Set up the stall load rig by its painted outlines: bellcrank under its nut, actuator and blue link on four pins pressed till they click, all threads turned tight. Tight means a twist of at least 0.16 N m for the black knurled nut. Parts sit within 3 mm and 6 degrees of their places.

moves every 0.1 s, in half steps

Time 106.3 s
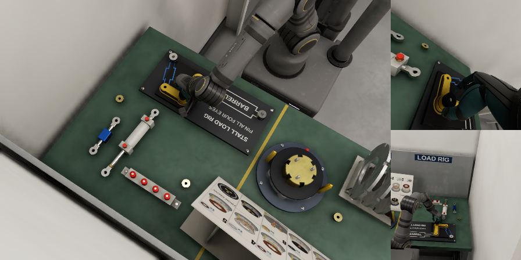C570 R502749369500600500446500584027t513512605i513567605m505536563e567665397

R500444500
R498460499
R500480500
hold
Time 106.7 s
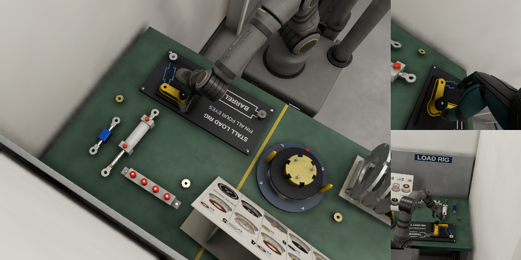C570 R502741369500600500446500584029t513510605i513569605m505536563e570664399

hold
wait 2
Rt500497500i501504500m500500504
Rt500491501i502511501m499502519
Rt500484500i504516500m498527538
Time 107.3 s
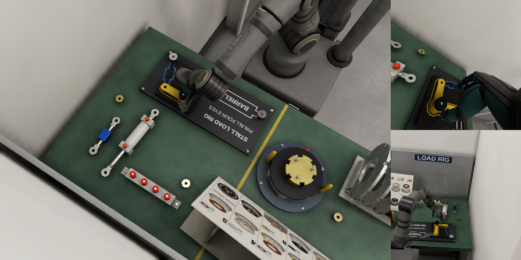C570 R502741369500600500446500584035t513507605i514574606m505536570e570664399

Rt500483498i504515498m498549536
Ri503509498m499549520
Rm500527504
Rm500512500
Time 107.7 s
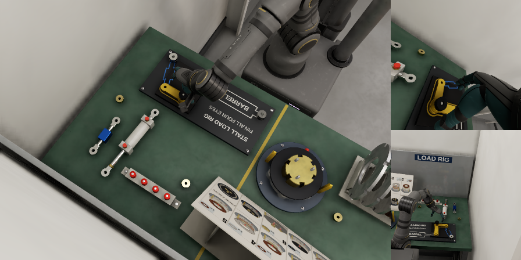C570 R502741369500600500446500584080t513491603i518589604m503585605e570664399

Rm500504500
hold
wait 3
R478500481500494500500t500508501i500495501m500498499
R455500460500486500500t500510501i500489501m500492499
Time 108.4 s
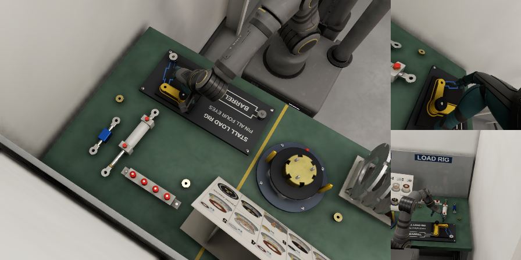C570 R501741368500600500445500583080t513492603i518588605m503589605e570664399

R428500437500480500500t500509501i500487501m500488500
R414500424500474500500t500507500i500495500m500489500
R406500416500472500500t500505500i500496500m500494500
R404502412499470502500i500499500m500499500
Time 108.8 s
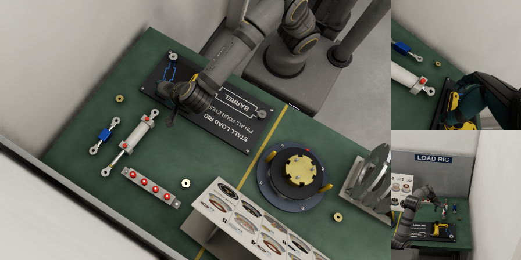C570 R488741356501600500434500575061t513502604i518577605m503576605e559670392

R402506412499470502500t500509500i500494500m500498500
R405512413499472502500t500501500i500499500
R415524422499474502500
R429534435499478502500
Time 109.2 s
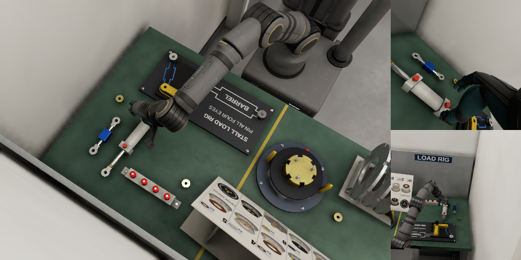C570 R472743342501600501423500563056t513506604i518574605m503575605e548683382

R450540455499484502500
R470538475
R485526489
hold
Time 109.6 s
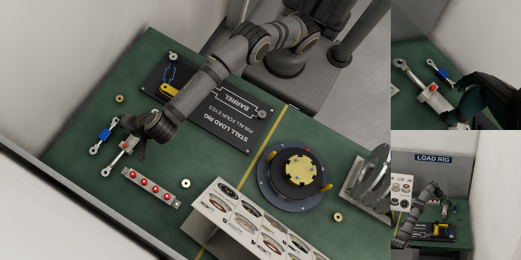C570 R465749336500600501418500558057t513504604i518574605m503574605e543692378

hold
R500500500
hold
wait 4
R502520501500498500500t500506500i500496500m500495500
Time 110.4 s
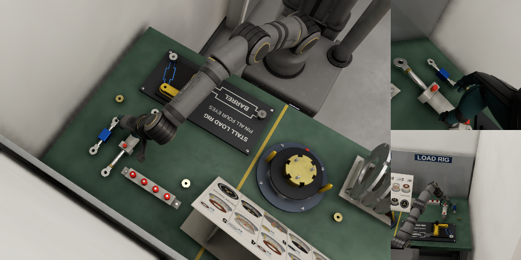C570 R465750335500600500418500558057t513505604i518574605m503574605e543692377

R502540501
R501556503t500506500i500496500m500495500
R500556500t500505500i500496500m500495500e488516501
R500544500t500504500i500495500m500495500
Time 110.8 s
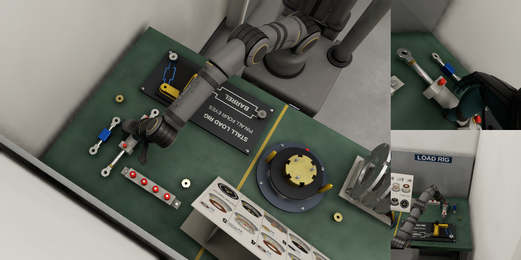C570 R465758336500600500418500557045t513511604i517570605m503568605e542693377

R500530500t500504500i500495500m500495500
R500516500t500504500i500495500m500495500
Rt500504500i500495500m500496500
Rt500504500i500495500m500496500
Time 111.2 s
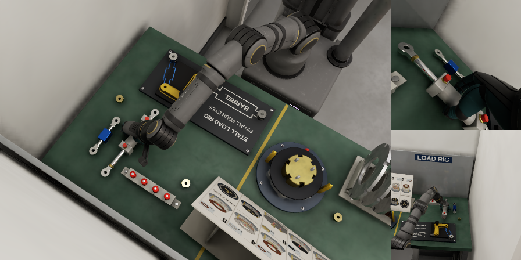C570 R465762336500600500418500557033t513516604i517562606m503562605e541695377

Rt500504500i500494500m500496500
Ri500494500m500496500
Rt500504500i500499500m500501500
Ri500496499m500499500
Rt501514497i500490497m500495499
Rt502522493i500483495m500491497
R500498500t502524492i499483495
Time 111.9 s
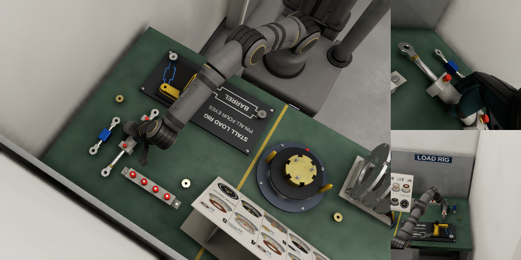C570 R465762336500600500418500557025t513521604i518558605m503559605e541695377

Rt502524492i499482494m501490497
hold
hold
Rm500491497
hold
R500496500
R500494500
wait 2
R501474503
R503448503
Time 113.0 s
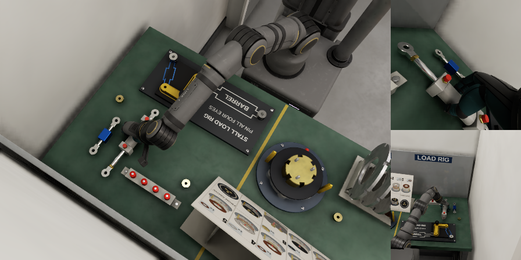C570 R465761335500600500418500557025t513520604i517558605m503558605e541695377

R508414510500506500500
R518392519500514500500
R533396533500526500500
R547414546498536499500
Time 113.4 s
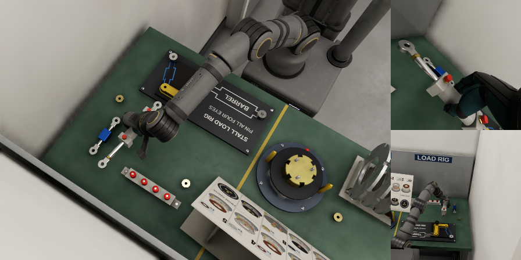C570 R468746338500600500422500563025t513520604i518557605m503558605e545688379

R557442554500544500500
R560462558500546500500
R560478558501546498500
R560488558501546498500
